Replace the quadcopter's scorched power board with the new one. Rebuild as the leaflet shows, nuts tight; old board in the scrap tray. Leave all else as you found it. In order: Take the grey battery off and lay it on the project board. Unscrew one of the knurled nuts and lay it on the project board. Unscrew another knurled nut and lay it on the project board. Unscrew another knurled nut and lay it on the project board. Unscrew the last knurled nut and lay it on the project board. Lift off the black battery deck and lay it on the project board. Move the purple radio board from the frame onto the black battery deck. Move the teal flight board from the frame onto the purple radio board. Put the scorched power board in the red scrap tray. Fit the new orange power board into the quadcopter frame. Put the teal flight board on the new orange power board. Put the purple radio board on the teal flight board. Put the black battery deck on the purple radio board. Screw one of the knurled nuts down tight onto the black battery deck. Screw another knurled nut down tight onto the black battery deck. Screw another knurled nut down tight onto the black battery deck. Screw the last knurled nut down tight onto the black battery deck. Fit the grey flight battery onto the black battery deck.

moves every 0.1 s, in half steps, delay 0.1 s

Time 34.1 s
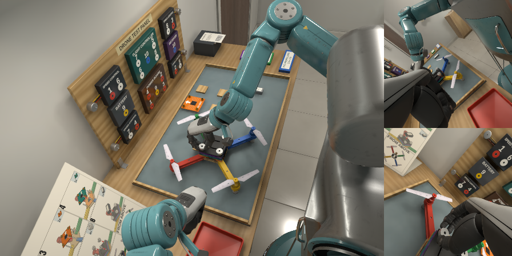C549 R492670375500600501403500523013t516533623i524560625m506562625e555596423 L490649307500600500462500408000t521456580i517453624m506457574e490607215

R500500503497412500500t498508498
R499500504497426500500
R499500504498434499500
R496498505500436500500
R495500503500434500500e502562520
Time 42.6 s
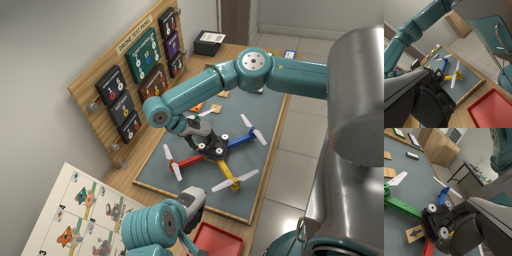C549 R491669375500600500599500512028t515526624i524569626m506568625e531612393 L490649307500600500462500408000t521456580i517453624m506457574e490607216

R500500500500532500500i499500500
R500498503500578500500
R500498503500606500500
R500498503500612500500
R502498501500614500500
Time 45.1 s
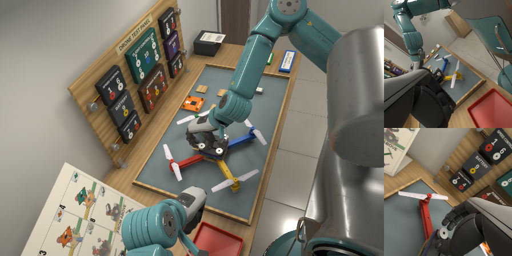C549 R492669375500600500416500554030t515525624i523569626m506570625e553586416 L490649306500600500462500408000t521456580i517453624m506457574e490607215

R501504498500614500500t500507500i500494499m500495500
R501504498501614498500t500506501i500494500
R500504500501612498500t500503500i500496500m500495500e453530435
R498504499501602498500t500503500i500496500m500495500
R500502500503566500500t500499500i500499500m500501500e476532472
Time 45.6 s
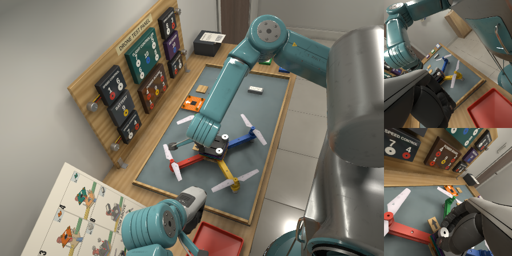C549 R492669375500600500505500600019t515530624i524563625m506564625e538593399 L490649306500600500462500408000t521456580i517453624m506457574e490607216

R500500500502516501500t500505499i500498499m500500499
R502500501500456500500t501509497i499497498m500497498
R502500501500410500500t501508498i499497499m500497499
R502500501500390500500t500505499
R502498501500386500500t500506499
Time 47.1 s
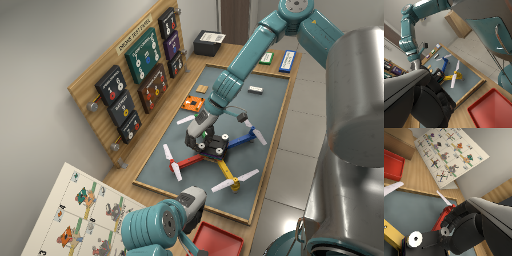C549 R492669376500600501413501450014t515533624i524561625m507562624e565595431 L490649306500600500462500408000t521456580i517453624m506457574e490607215

R497500500500430500500e498600530
R499500502500424500500e486614517
R497500503500418500500
R497500503500406500500
R499500502500394500500
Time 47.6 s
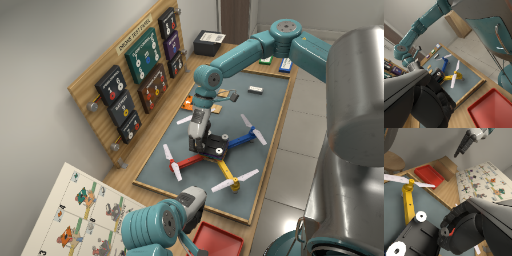C549 R492669376501600500460501408014t515532624i524561625m507562624e562616434 L490649307500600500462500408000t521456580i517453624m506457574e490607216

R497500500500388500500
R498500499502386501500
R498500499502386501500e422492409
R498500499502386501500t501511497i499495499
R498500499503386500500e442482402
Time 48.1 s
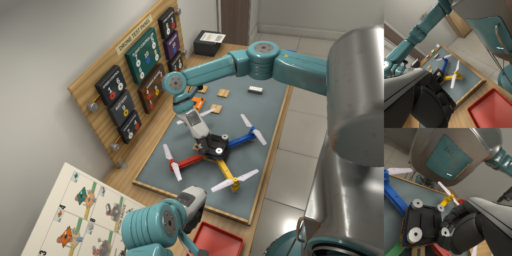C549 R492669376500600499567499426014t514532624i524560625m507562624e539621411 L490649307500600500462500408000t521456580i517453624m506457574e490607216

R498502499503386500500e450472406
R498500496504386501500e466454416
R500498497504396501500e480448436
R500496500504438501500
R499494502504478501500
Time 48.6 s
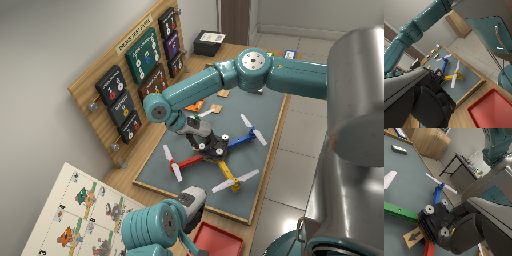C549 R492669375501600499600499505014t515532624i524560625m507562624e531612394 L490649306500600500462500408000t521456580i517453624m506457574e490607216

R497490503e502486494
R499486502502500501500t501507498i499498499m499497499e501484496
R499484502t502507498e503482497
R499486502e503484497
Rm500497499
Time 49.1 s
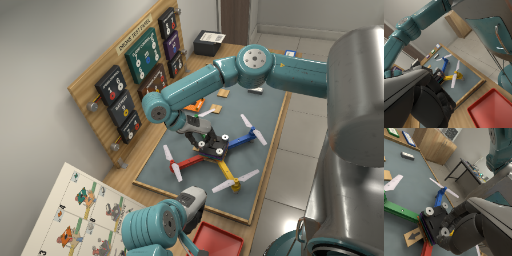C549 R492666375500600500600500507015t515532624i524561625m506562624e531609393 L490649307500600500462500408000t521456580i517453624m506457574e490607215

hold
hold
R511488512500514500500
R524480528500534500500
R542482553500560500500
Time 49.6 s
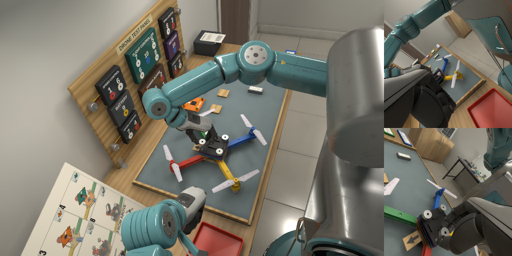C549 R493664377500600500600500499015t516532624i524561625m506562625e532608394 L490649306500600500462500408000t521456580i517453624m506457574e490607216

R556492570500582500500
R565498581500596500500t500508498i499495499m500496499
R570500585500602500500t500509497i499495498e615496630
R572498586498604499500t500510497i499494498m500495498e632494616
R571498583497602500500e645496598
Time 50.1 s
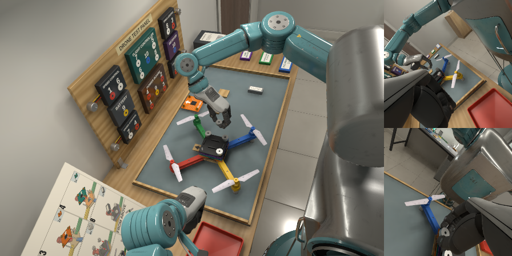C549 R511662399500600501561501420014t515533624i523561625m506562625e560605431 L490649307500600500462500408000t521456580i517453624m506457574e490607215

R570500585500602500500m500494498e653502579
R570500585500602500500e661508559
R570500585498602499500e667518540
R570500585498602499500e664528522
R572500586500602500500e659542503
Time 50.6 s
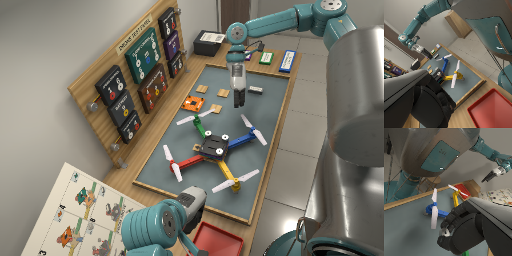C549 R528662419500600500479500402014t515533624i523561625m506562625e595606444 L490649307500600500462500408000t521456580i517453624m506457574e490607215

R570500585500602500500
R568510583500600500500
R564528577500592500500
R543564552500562500500
R519594524498530499500
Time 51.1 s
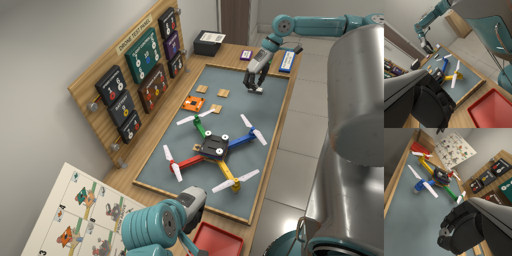C549 R546669441499600500409499458014t515533624i523561625m506562625e636623438 L490649307500600500462500408000t521456580i517453624m506457574e490607215

R506596508500510497500t501508498i500496499m500495498
R503578503t502510498i500495499
R501550498502500501500m500494497
R500528500t501508498i499496499m499495498
R500512500t500503499i499499499m500499499
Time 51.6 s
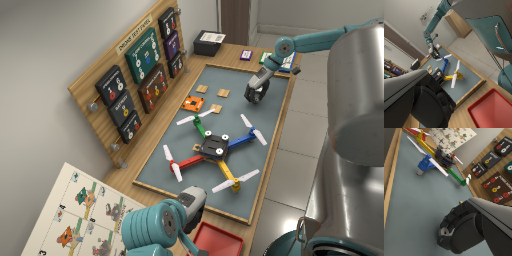C549 R547687442500600500408500462014t515532624i524560625m507562624e636624438 L490649307500600500462500408000t521456580i517453624m506457574e490607215

Rt499500500i500501500m500501501
Rt500499500i500502500m500502501
Rt500498499i500502500m500502500
Rt500498500i500503500m500503500
Rt500494500i500506500m500506500
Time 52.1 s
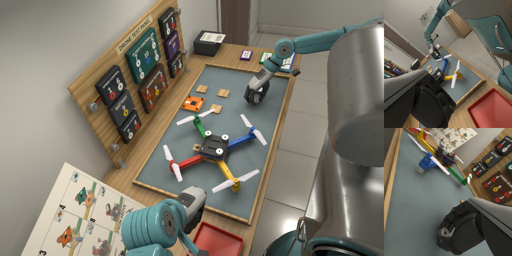C549 R547687442500600500408500462018t515530624i524563625m506564625e636624438 L490649307500600500462500408000t521456580i517453624m506457574e490607216

Rt500494500i500507500
hold
hold
hold
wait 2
R500472500
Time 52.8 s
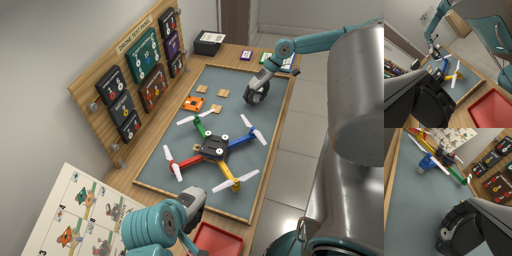C549 R547687442500600500408500462031t515524624i524570625m506570625e636624438 L490649307500600500462500408000t521456580i517453624m506457574e490607216

R500440500
R500420500
R495414496500506500500
R475424477498530499500
R457440458500556497500
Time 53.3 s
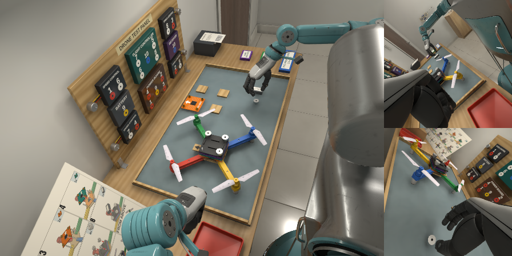C549 R546670442500600500406500466031t515524624i524570625m506570625e637623438 L490649307500600500462500408000t521456580i517453624m506457574e490607216

R449466449501570498500
R448490446500572500500
R450500445499570502500
R451502443499572502500
R453500440500576503500
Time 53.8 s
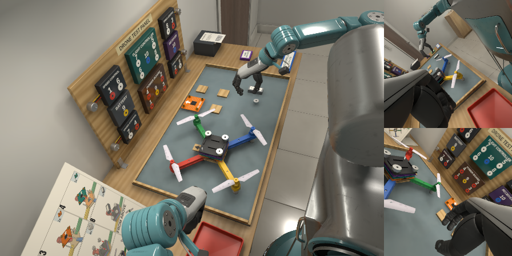C549 R533664428502600501404502528031t515524624i524570625m506570625e623616443 L490649307500600500462500408000t521456580i517453624m506457574e490607216

R453500437500578503500e358446517
R454502430499582502500
R455502423499588502500
R455504413499596502500e296462439
R457502402500604500500e301454401
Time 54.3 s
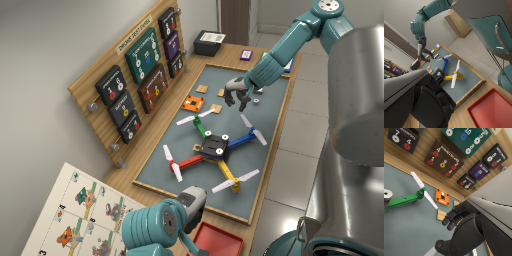C549 R521664409501600499450501587031t515524624i524570625m506570625e576604439 L490649307500600500462500408000t521456580i517453624m506457574e490606216

R461500400503604500500e331438375
R467500402503598500500e372436367
R475502421502578501500e420448386
R484502447499554502500e458464423
R492500472499530502500e481484461
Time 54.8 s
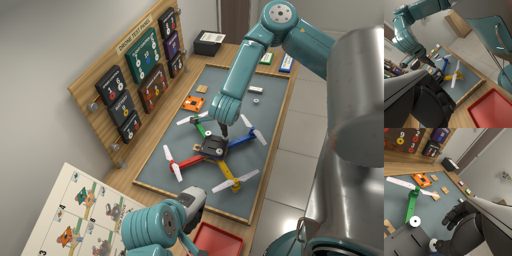C549 R512665385500600501532499595031t515524624i524570625m506570625e546590410 L490649306500600500462500408000t521456580i517453624m506457574e490607216

R496498489e491494482
hold
hold
hold
hold
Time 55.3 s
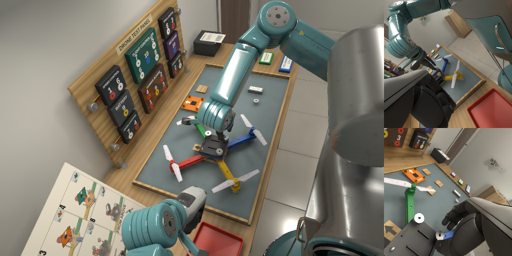C549 R511665383500600500540500592031t515524624i524570625m506570625e545589408 L490649306500600500462500408000t521456580i517453624m506457574e490607216

R503510500
R503520500t501504500i500499500m500498499
R502522501t501501501m500499500
R500518500t501503500m500498500
R500510500t500501500i500499500
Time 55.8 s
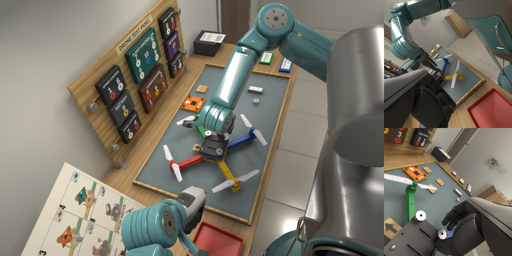C549 R511669383500600500539500592028t515526624i524569625m506569625e544592408 L490649307500600500462500408000t521456580i517453624m506457574e490607216

R500504500t500505500i500496500m500495500
Rt500504500m500495500
Ri500496500m500495500
Rt500504500i500496500m500495500
Ri500496500
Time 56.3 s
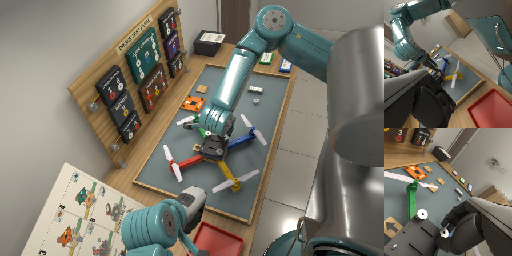C549 R511670383500600500539500592019t515530624i524565625m506563625e544592408 L490649307500600500462500408000t521456580i517453624m506457574e490607215

Rt500499500i500501500m500499500
Rt500504499i500499500m500498499
Rt500509497i499497499m500496498
R500500500500492500500t501512496i499495498m500494497
R500500500500452500500
R502500501500408500500t501511497i499495499m499493498
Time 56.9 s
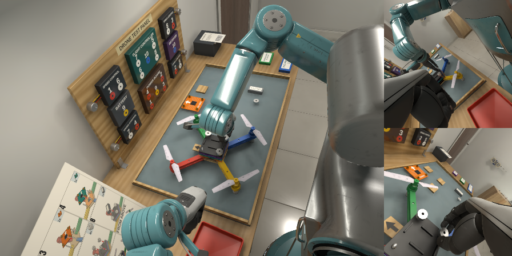C549 R511670383500600500537500593015t515532624i524562625m507562625e544592408 L490649307500600500462500408000t521456580i517453624m506457574e490607215

R502498501500388500500e542474537
R502498501500384500500t500511497m500494498
R500500500500384500500m500495498
R500500500500384500500e577502573
R502500501498384499500e593508575
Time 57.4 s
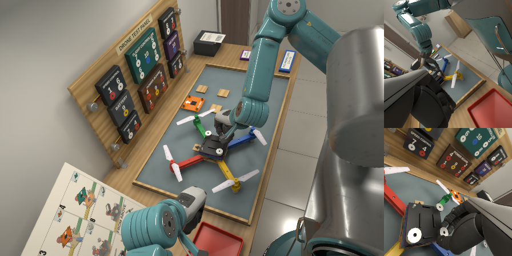C549 R512670383500600500435500576014t516532624i523562625m506560625e560588424 L490649307500600500462500408000t521456580i517453624m506457574e490607215

R502500501498386499500e602512572
R502500501499392502500
R503500500499398502500
R500500500500414500500e550494515
R500500500498432499500t498510497e521470491
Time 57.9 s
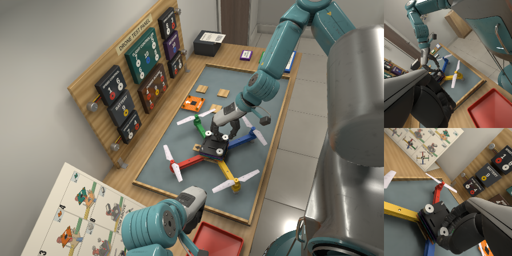C549 R512670384500600500401500487014t516533624i523563625m506561625e582590436 L490649307500600500462500408000t521456580i517453624m506457574e490607215

R500500500498444499500
R499500502500450500500e504498501
R497500500502448501500e505542522
R497500500500442500500e505578535
R499500502500438500500e499590533 Le500498500
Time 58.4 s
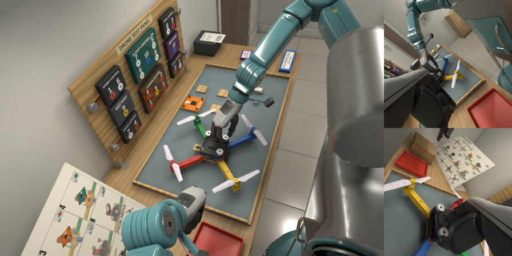C549 R512669384500600500421501439014t515532624i523562625m506560625e583595439 L490649307500600500462500408000t521456580i517453624m506457574e490607215

R500500500499436502500e488590521
R499500502500426500500e475578511
R499500502500406500500
R499502502500390500500
R500502500500382500500
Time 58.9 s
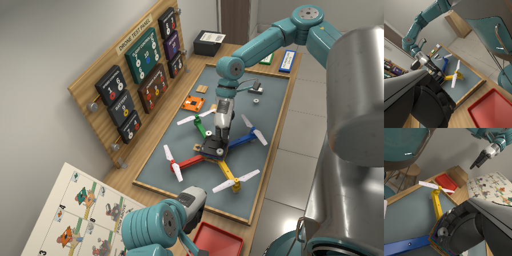C549 R512669384501600500482500402014t515533624i523563625m506560625e573614439 L490649306500600500462500408000t521456580i517453624m506457574e490607215

R500500500502382501500e406512450
R500500500502382501500
R500500500500382500500e418490436
R500500500500384500500
R498500499502384501500e440478437
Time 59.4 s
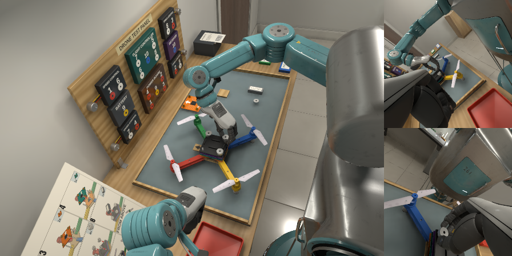C549 R511669384500600499572499431014t515533624i523562625m506560625e554615428 L490649307500600500462500408000t521456580i517453624m506457574e490607216

R498500499502384501500e452450436
R500500500502402501500t500505499i500497499m500497499e469450450
R499500502502442501500t500501500i500499500m500499500
R499500502500498500500t500499500i500501500m500501500
R500498503500562500500t500498500i500502500m500502500e518500523
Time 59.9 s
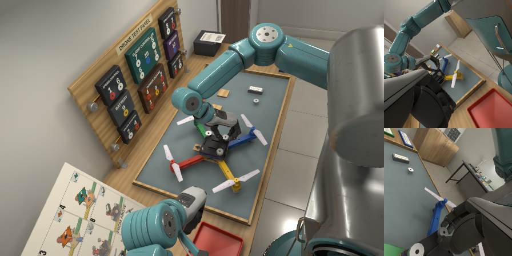C549 R511669383500600499599500512015t515532624i524563625m506561625e543607415 L490649306500600500462500408000t521456580i517453624m506457574e491606216

R500498503502602501500t500498500i500502500m500502500
R500498503502616501500t500498500i500503500m500502500e546504554
R500498503500620500500t500495500i500505500m500507499
R502498501498620499500t500495500i500504500m500506499e574494564
R502500501498618499500
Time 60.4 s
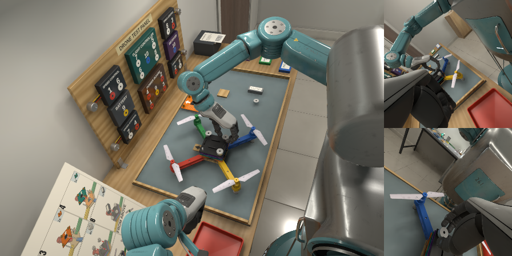C549 R511669384500600501567501426025t515528624i524568625m506567625e556608429 L490649307500600500462500408000t521456580i517453624m506457574e490607215

R502500501500618500500e593482557
R502498501499618502500
R503498500499618502500t501499500e591464534
R501498498499610502500
R503498497499590502500e548442499
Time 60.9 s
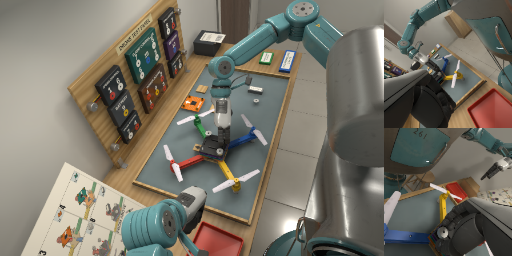C549 R512669384501600501465501406030t515525624i524569626m506570625e579600439 L490649307500600500462500408000t521456580i517453624m506457574e490607215

R503500497497574500500e527424481
R500500497499568502500
R500500500500556500500e492408447
R501498498498544499500e495446465
R503500500498538499500e501484490
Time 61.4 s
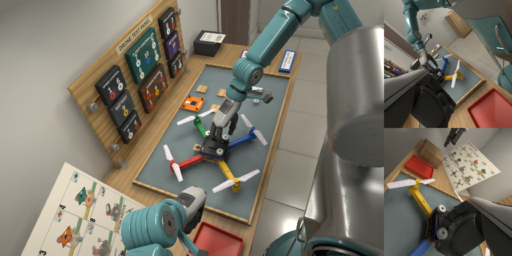C549 R512669384500600501419500441030t515525624i524569626m506570625e581581431 L490649306500600500462500408000t521456580i517453624m506457574e490607216

R500500500500536500500e505514512
R498498499500538500500e507536526
R498500499500538500500e504546529
R498502499500556500500e491558529
R500500500500584500500e464558515
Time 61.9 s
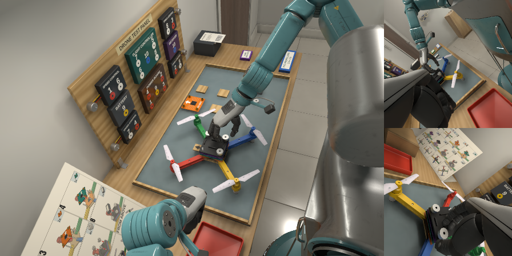C549 R512669383501600500403501477030t515525624i524569626m506570625e581589435 L490649307500600500462500408000t521456580i517453624m506457574e490607216

R499498502500604500500
R497498500502614501500
R497500497502618501500e393484429
R498502499500618500500e402482421
R500502500501618498500t500504501i500494500m500496501
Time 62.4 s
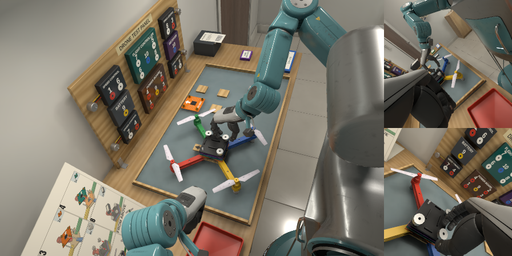C549 R511669383500600499428500569030t515525624i524569626m506570625e558590423 L490649306500600500462500408000t521456580i517453624m506457574e490607216

R500504500501618498500m500491501
R500504500501618498500t500504500i500494500m500495500e438520443
R500504500501618498500t500506500i500495500m500494500e454514452
R500502500501596498500t500503499i500498499m500498499e469500459
R498500499500550500500t500506498i500497499m500496499
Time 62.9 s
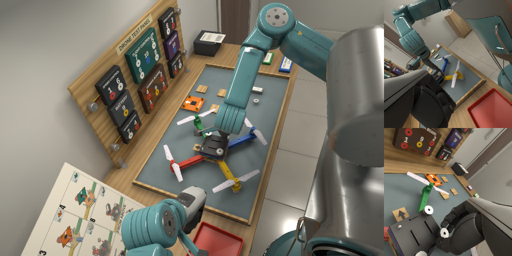C549 R511669383500600500527500596018t515530625i524562626m506563626e544593409 L490649307500600500462500408000t521456580i517453624m506457574e490606216

Rt501509497i499496498m500495497
R500500500500500500500t501511497i499495499m500494497
R500500500i499495498m500493497
R500500500500478500500m500494498
R500500500500432500500
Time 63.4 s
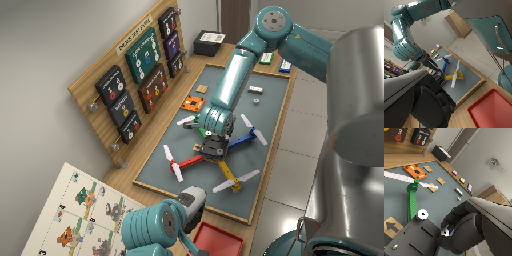C549 R511670383500600500538500593014t516533624i524561625m506562625e544593409 L490649307500600500462500408000t521456580i517453624m506457574e491606215

R500500500500398500500
R502500501500386500500e545478543
R502500501500384500500
R502500501500384500500e573490569
R502500501499384502500
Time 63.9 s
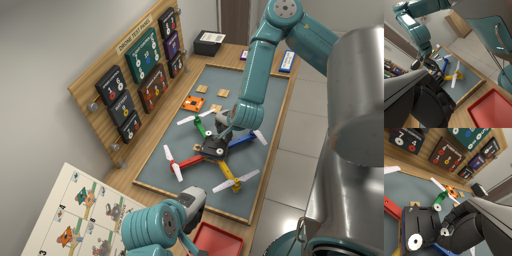C549 R512670383500600500446500584014t516533624i523561624m506562625e557589422 L490649306500600500462500408000t521456580i517453624m506457574e491607215

R502500501499384502500e601514579
R502500501500388500500
R502500501500394500500e590514549
R500500503498402499500
R499500502498420499500e539484506
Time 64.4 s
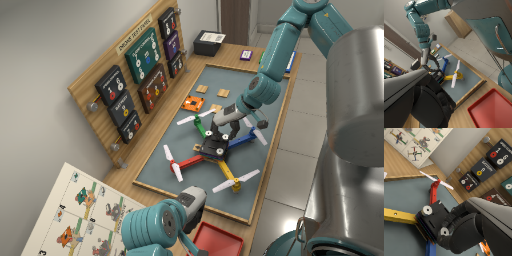C549 R512670383500600500400500506014t516533624i524561624m506562625e577592435 L490649307500600500462500408000t521456580i517453624m506457574e490607215

R499500502499438502500t499509497i499495499
R499500502500446500500
R499500502500446500500e505516509
R497500500502444501500e507562529
R499500502499438502500e502592535
